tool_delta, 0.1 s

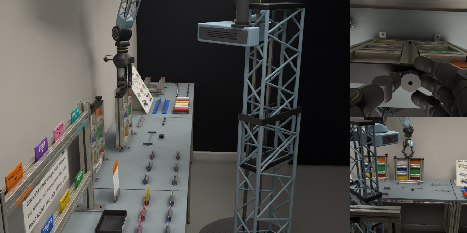R -278 515 2346, 1 100 -1, 7 1 100, 25, tips 0 -23 175, 30 16 177, 0 26 179, -30 16 176. Base. Camera 1621, 0 28 96, 100 -1 0

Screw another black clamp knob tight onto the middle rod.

R501499500499500550486t500507498i500500501m500491497r500500501 B500500500
